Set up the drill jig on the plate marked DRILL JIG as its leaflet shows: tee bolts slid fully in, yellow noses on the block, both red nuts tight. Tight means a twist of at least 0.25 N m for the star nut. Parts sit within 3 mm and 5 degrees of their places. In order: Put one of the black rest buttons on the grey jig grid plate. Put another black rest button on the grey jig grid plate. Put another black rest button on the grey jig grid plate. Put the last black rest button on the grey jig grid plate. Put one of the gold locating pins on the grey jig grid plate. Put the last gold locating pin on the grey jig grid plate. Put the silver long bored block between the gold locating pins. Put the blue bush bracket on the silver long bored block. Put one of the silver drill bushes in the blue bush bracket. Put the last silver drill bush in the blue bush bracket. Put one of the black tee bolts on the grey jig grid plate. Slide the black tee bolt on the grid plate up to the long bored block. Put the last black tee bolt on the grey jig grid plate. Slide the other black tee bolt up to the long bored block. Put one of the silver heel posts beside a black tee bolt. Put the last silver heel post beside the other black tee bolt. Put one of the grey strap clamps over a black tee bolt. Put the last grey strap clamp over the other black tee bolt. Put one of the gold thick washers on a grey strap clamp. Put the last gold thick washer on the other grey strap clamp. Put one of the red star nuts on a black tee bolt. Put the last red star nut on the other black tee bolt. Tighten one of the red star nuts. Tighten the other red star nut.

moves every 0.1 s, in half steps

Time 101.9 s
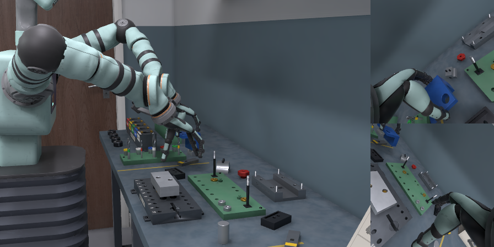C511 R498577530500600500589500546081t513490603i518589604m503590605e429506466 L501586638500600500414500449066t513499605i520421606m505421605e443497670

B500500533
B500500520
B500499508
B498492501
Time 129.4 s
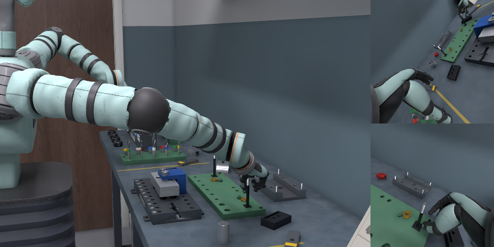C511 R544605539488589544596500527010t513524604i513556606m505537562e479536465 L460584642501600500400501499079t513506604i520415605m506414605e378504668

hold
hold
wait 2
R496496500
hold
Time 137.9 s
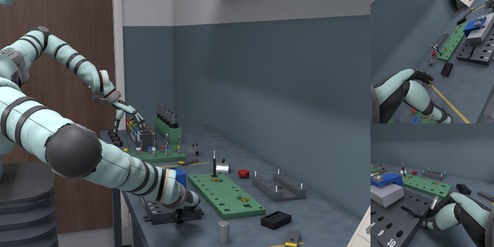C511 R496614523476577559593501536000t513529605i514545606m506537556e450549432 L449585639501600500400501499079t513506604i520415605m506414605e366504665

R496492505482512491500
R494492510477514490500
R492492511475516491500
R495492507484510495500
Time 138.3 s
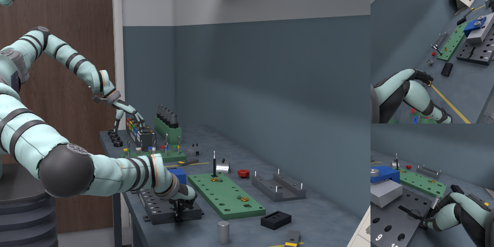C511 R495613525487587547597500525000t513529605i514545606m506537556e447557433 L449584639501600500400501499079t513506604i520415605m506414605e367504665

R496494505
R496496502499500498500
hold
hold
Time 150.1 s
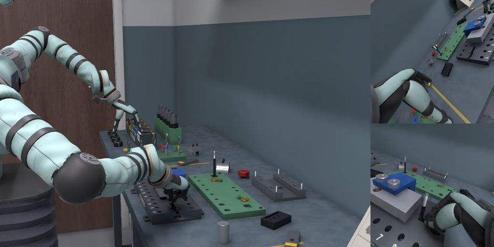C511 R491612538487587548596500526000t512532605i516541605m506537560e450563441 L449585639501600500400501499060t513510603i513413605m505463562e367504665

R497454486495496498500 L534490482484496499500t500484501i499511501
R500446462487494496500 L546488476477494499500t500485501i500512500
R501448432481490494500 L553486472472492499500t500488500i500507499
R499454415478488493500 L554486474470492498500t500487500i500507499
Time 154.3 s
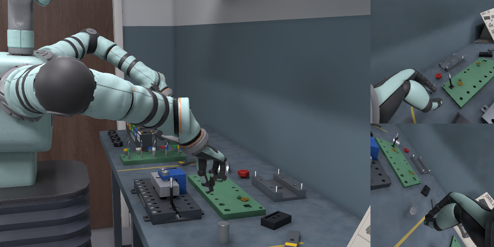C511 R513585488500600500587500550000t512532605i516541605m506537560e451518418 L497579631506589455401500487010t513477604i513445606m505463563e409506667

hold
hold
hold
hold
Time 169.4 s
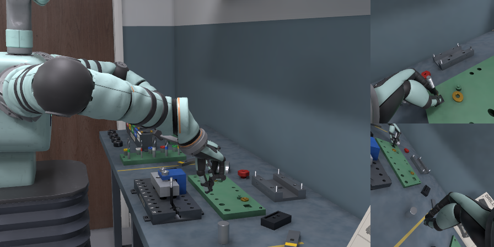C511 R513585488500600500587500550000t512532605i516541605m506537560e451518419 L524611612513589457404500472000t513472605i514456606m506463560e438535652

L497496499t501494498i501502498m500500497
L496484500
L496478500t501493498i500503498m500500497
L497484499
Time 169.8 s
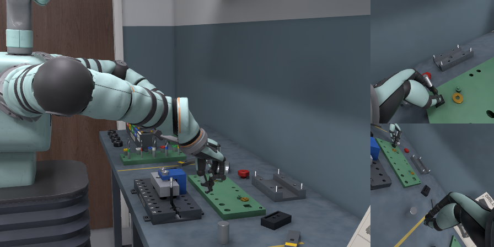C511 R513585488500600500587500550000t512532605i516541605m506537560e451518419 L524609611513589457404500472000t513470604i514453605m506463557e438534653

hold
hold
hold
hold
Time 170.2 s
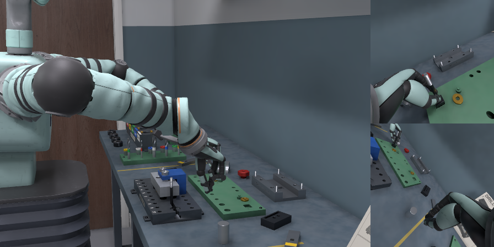C511 R513585488500600500587500550000t512532605i516541605m506537560e451518419 L524609611513589457404500472000t513469604i513453606m506463556e438533653

L488476502492502497500
L472458503484504495500
L451456505477506494500t500496499i501506498
L436462506469508493500
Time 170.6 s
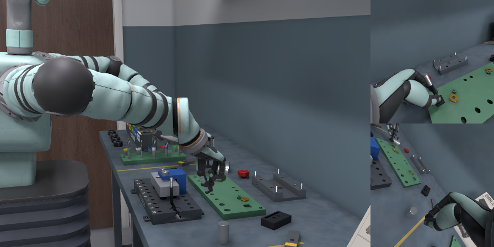C511 R513585488500600500587500550000t512532605i516541605m506537560e451518418 L517601612514582445403500475000t513469604i513453606m506463556e432530658

L440472506472508494500
L454480503480504497500
L475488499490502498500
hold
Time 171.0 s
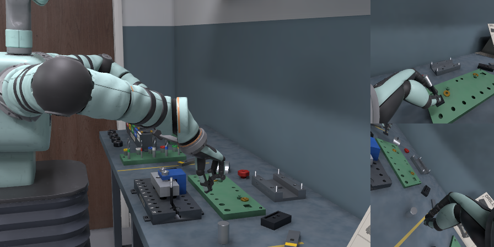C511 R513585488500600500587500550000t512532605i516541605m506537560e451518419 L509597613515575435402500478000t512470604i513453605m506463556e423529664

L496498497
hold
hold
B498500500
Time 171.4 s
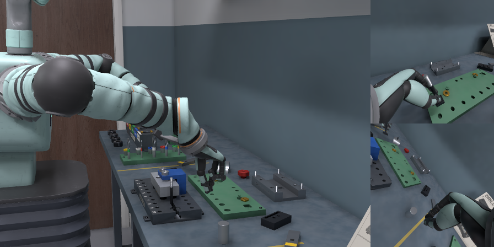C511 R513585488500600500587500550000t512532605i516541605m506537560e451518419 L509598612514575435402500478000t512470604i513453605m506463556e423529664

B487500500
B471499501
B459499501
B456499501
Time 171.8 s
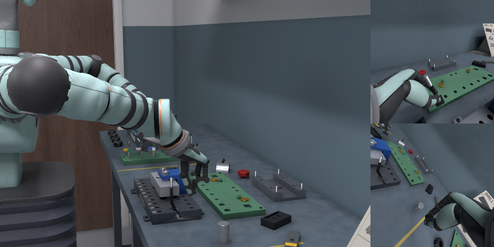C511 R500585484500600500586500550000t512532605i516541605m506537560e440517415 L496598609514575435402500478000t512470604i513453605m506463556e411529662

L488492495499500498500 B460499501
B472500501
hold
hold
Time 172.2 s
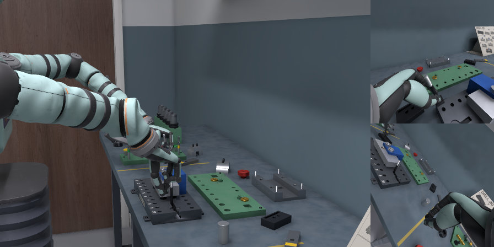C511 R489584481500600501586499551000t512532605i516541605m506537560e430519413 L485597606515574435403501478000t512470604i513453605m506463556e401528658

hold
hold
hold
L482486496
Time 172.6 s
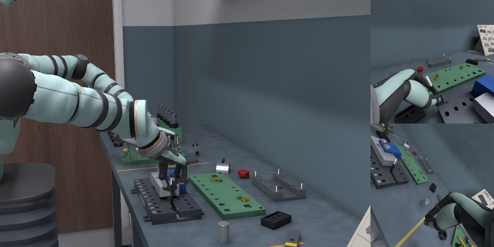C511 R491585482500600500586500550000t512532605i516541605m506537560e429518412 L487597607515574435402500478000t512470604i513453605m506463556e400528658

hold
hold
hold
hold
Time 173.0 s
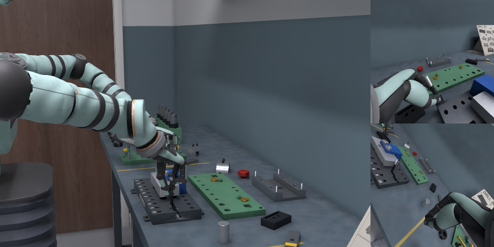C511 R491585482499600500586500551000t512532605i516541605m506537560e430518413 L487598607515574435402500478000t512470604i513453605m506463556e400528658

hold
hold
hold
hold
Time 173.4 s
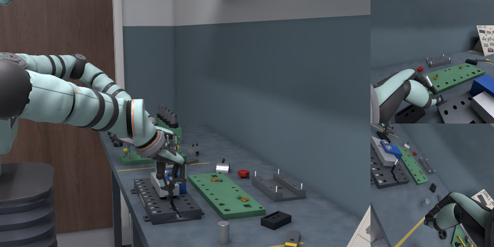C511 R491585482500600500586500551000t512532605i516541605m506537560e429518412 L486597607515574435403500478000t512470604i513453605m506463556e400528658

hold
L480512501500502500500
L458528502500506500500
L443540503500508500500t502495498
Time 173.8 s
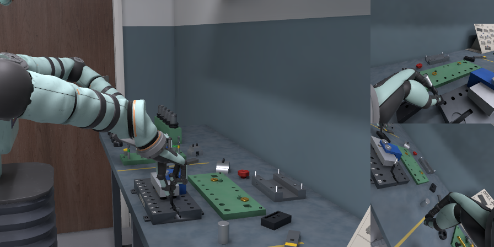C511 R491585482500600500586500551000t512532605i516541605m506537560e430518412 L481602607513575435402500481000t512470604i513453605m506463556e397531660

L438548503500510500500
L454546502500508500500
L478538500500504500500
L493522499
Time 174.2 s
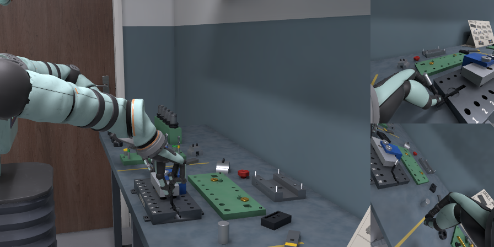C511 R491585482500600500586500551000t512532605i516541605m506537560e430518412 L473612607510575434401500485000t513470604i513453605m506463556e392538661

hold
hold
hold
hold
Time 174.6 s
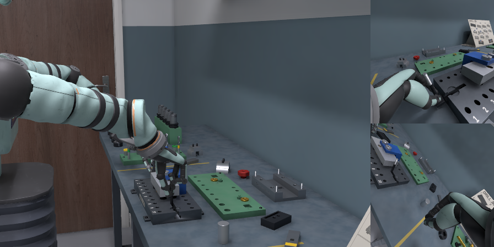C511 R491585482500600500586500551000t512532605i516541605m506537560e429518412 L473612607510575434401500485000t513470604i513453605m506463556e392539661

hold
L497496499
L496496497
hold
hold
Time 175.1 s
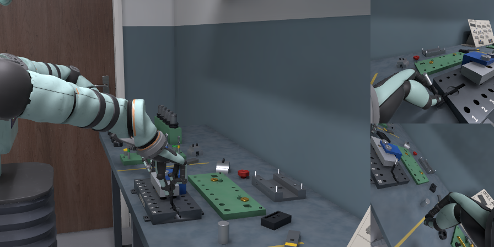C511 R491585482500600500586500551000t512532605i516541605m506537560e430518412 L473612607510575434401499485000t513470604i513453605m506463556e392539661

Lt500496499
hold
hold
hold
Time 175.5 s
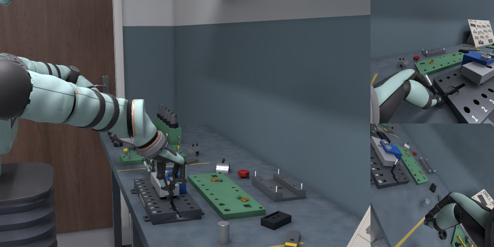C511 R491585482500600500586500551000t512532605i516541605m506537560e430518412 L473612607510575434401500485000t513470604i514453605m506463556e392539661

hold
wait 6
L498498496503500501500
L497502495505500502500
L498502492505500502500
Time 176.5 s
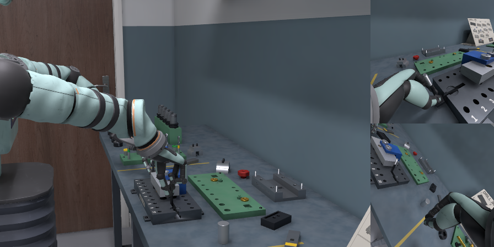C511 R491585482500600500586500551000t512532605i516541605m506537560e430518412 L473613607509576436401499485000t513470604i514453605m506463556e392540661

L500500491
L501498493
L501500497
L500500496507498501500
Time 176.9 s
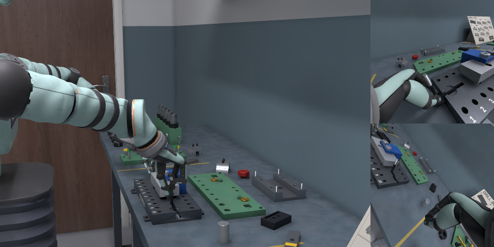C511 R491585482500600500586500551000t512532605i516541605m506537560e430518412 L473613605509577437401499485000t513470604i514453605m506463556e392541661

L499496489520490503500
L497492486530484505500
L497492486532482506500
L500492487528484506500
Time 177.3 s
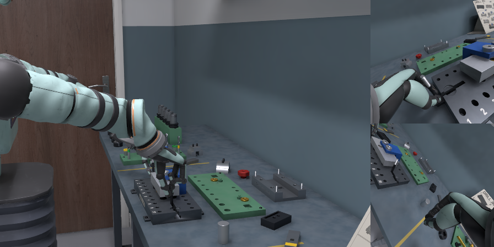C511 R491585482500600500586500551000t512532605i516541605m506537560e430518412 L473613603511588453403499475000t513470604i514454605m506463556e391548660

L500494491
L497496495504498500500
hold
hold
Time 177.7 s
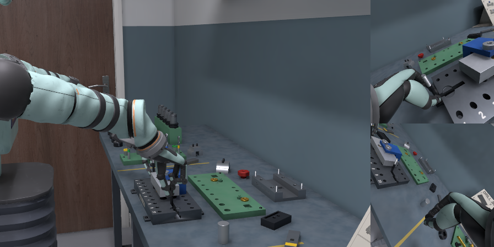C511 R491585482500600500586500551000t512532605i516541605m506537560e430518413 L473613602512591460404500471000t513470604i514454605m506463556e392549659

hold
hold
hold
hold
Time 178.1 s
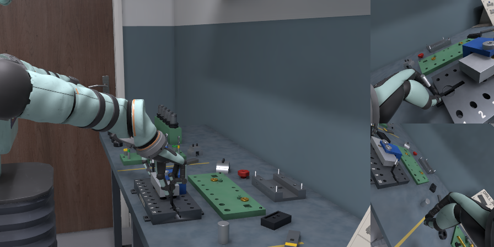C511 R491585482500600500586500551000t512532605i516541605m506537560e430518412 L473613602512591460404500471000t513470604i514454605m506463556e392549659

hold
hold
hold
hold
hold
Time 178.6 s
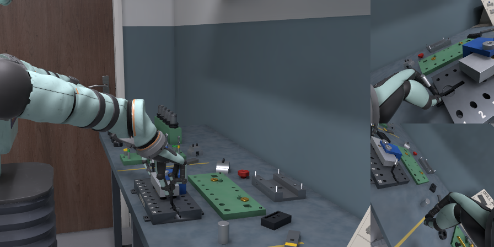C511 R491585482500600500586500551000t512532605i516541605m506537560e430518412 L473613602512591460404500471000t513470604i514454605m506463556e392549659

hold
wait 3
L499496498498500501500
L499496498495500503500
L499496498494498501500
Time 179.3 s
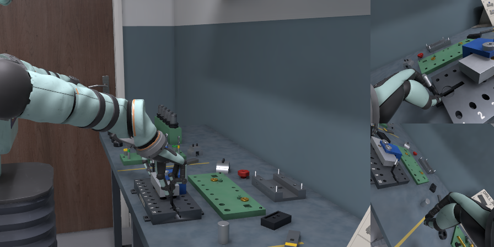C511 R491585482500600500586500551000t512532605i516541605m506537560e430518413 L473612602511590458404498471000t513470604i514454605m506463556e392548659

L498496496
hold
hold
hold
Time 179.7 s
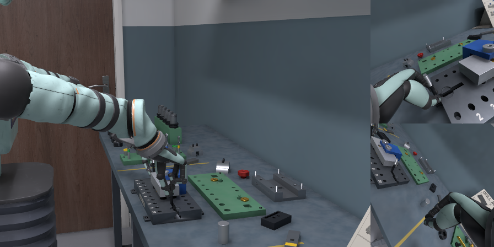C511 R491585482500600500586500551000t512532605i516541605m506537560e430518412 L473612602511590457404498471000t513470604i514454605m506463556e392549659

hold
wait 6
Li501503499
Lt500498500i500501500
Lt500501500i500499500
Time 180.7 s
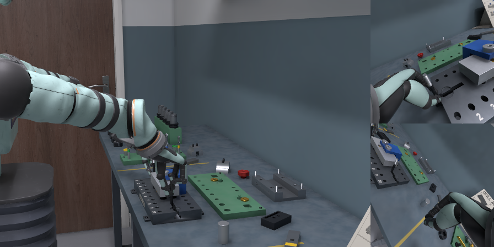C511 R491585482500600500586500551000t512532605i516541605m506537560e430518412 L473612602511590457404498471000t513470604i514453606m506463556e392549659

L498498501
L496500509498504496500t500502500i500499500
L491500518497506495500t500503500i499498500
L489500522495504496500t500505500i499495500
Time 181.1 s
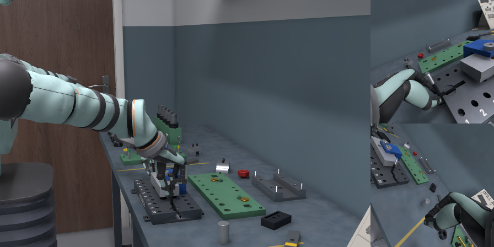C511 R491585482500600500586500551000t512532605i516541605m506537560e430518412 L473613604512589455404500473003t513473604i513451606m506463556e390548660

L491502518i499493500m500501503
L495500512497500499500m500500504
Lm500500504
Lm500499503
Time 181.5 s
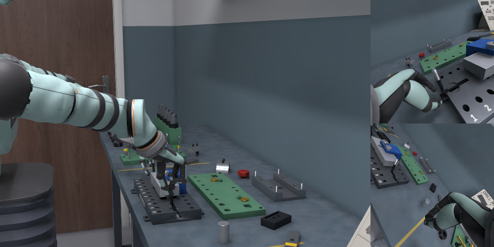C511 R491585482500600500586500551000t512532605i516541605m506537560e430518412 L472613606513588454404500473009t513476604i513445606m506464560e388548661

hold
Lm499500502
L498500501t500496500i501506500
L497506506497500499500m500500501
L494512510495500498500t500496500i501506500
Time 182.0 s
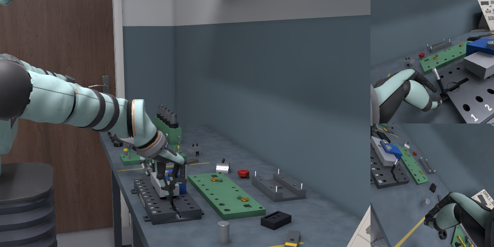C511 R491585482500600500586500551000t512532605i516541605m506537560e430518413 L472614606513587453404500474005t513474604i513449606m505463562e388548661

L496516509t500496500i500506500
L497516504t500496500i500506500
L497514499t500496500i501507499
L499510498t500496500
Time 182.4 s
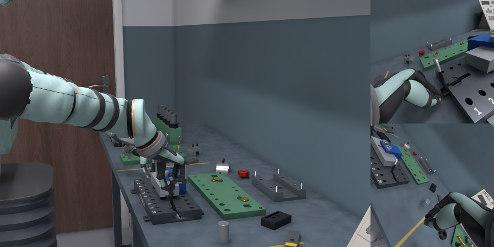C511 R491585482500600500586500551000t512532605i516541605m506537560e430518413 L472618607513586452404500473000t513470604i514455606m506463562e387551661

L499504498t500496500
L499500494t500496500
L500498491t500495500
L502496490t500497499i500503499e510498497
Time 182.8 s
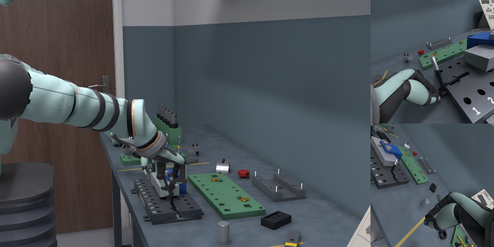C511 R491585482500600500586500551000t512532605i516541605m506537560e430518413 L472619606513587452404500473000t513467605i514457605m506463562e387552660

L501496488t500496498i500505498m500500498
L501496488t501496498i501506498m500500497
L501498488t501495498i501506498
L502498490t501494498i501506498m500500497
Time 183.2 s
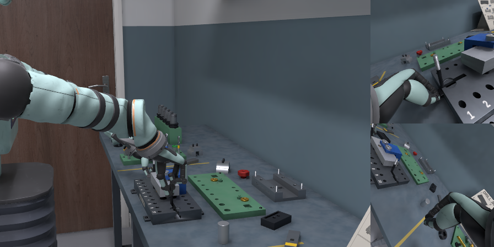C511 R491585482500600500586500551000t512532605i516541605m506537560e430518413 L473619604513587452404500473000t513466604i514458605m506463560e389553659

L501498493m500500497
L499496494
Lm500500498
hold
